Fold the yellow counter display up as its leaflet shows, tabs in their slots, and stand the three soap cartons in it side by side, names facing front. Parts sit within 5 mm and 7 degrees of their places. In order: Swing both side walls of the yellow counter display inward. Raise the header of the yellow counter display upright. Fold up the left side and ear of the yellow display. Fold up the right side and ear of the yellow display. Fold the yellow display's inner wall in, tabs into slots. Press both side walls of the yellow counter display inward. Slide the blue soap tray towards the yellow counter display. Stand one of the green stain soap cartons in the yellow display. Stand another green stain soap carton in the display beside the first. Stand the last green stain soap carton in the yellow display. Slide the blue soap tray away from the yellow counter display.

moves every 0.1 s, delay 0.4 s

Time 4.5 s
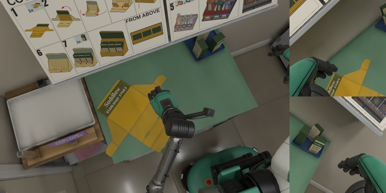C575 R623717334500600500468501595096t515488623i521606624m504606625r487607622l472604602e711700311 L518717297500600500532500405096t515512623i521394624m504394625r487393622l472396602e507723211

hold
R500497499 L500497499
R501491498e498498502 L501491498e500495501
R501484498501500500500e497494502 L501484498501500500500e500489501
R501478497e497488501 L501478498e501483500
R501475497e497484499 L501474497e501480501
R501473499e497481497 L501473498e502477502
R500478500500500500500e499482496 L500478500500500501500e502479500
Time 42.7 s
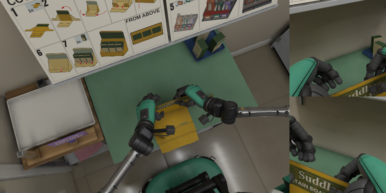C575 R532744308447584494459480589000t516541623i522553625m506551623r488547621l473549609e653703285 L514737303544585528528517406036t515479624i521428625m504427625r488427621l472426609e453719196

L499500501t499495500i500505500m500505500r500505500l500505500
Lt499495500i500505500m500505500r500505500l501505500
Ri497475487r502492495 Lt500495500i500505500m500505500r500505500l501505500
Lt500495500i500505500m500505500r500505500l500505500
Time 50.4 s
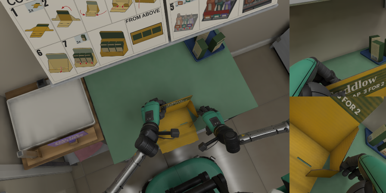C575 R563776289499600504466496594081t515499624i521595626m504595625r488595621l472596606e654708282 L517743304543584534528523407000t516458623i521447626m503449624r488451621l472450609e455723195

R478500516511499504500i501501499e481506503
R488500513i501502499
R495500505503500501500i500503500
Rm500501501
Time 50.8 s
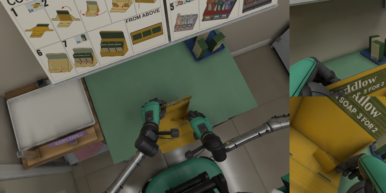C575 R551776286497600509466490594080t515499624i521592626m504595625r488595621l472596606e639715287 L517743304544584534528523407000t516458623i521447626m503449624r488451621l472450609e455723195

Rm501502501 Lt498468483i497528484m501506497r501507496
R501500500499500500500t500503500i500497500m501497500r500497500l501490503
R509499495493500498500t500508500i500491500m500491500r500491500l501488503
R517499489487500496500t500512500i500488500m500488500r500488500l500489502
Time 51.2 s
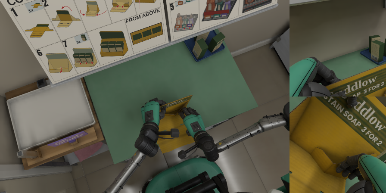C575 R543776291493598521466478592079t515499624i522593625m504593625r488595621l472596606e634716288 L517743304543584534528523407000t516458623i521447626m503449624r488451621l472450609e455723195

R526498492484500494500t500512500i500490500m500489500r500489500l500494500
R531496499484500494500t500504500i500495500m500495500r500495500
R532484507487500495500t500503500i500498500m500497500r500497500
R526473509490500497500i500498500
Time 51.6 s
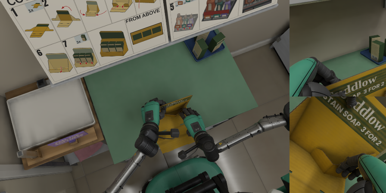C575 R545776290494598518466481592073t515502624i521589625m504590625r488591621l473588609e635716288 L517743304544583534528523407000t516458623i521447626m504449624r489451621l472450609e455723195

R502477497499501499500t500510499i500495499m500497499e502489503
R477488481507502502500t500501500i500499500m500499500e469507512
R464498470512503504500t500501500i500501500e449521514
R464503467514503504500t500497500m500501500
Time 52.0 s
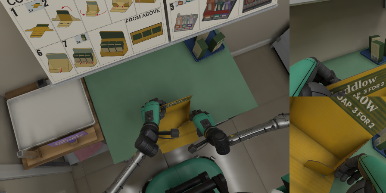C575 R557773288501600497466503594054t515511625i521580625m504580626r488581621l473582609e648710286 L517743304544583534528523407000t516458623i521447626m504449624r489451621l472450609e455723195

R467507467514503504500
R471510467514503504500
R477513473515503504500
R483515480516502504500
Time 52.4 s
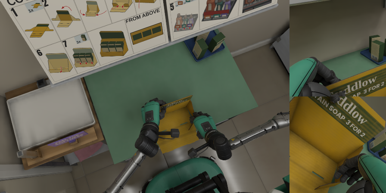C575 R552767282499600503468497595048t515515624i521578625m504579625r488580621l473582609e640710288 L517743303544583534528523407000t516458623i521447626m504449624r489451621l472450609e455723195

R488517487516502505500e481532478
R493517491514502504500e505549463
R498511496509502502500e514540467
R501505499e510518484
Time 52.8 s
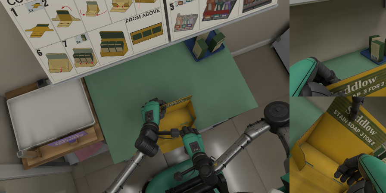C575 R540770270494597524473475593050t515514624i521579625m504579625r488580621l473582609e618722287 L517743304543584534528523407000t516458623i521447626m504449624r489451621l472450609e455723195

hold
hold
hold
R500500501
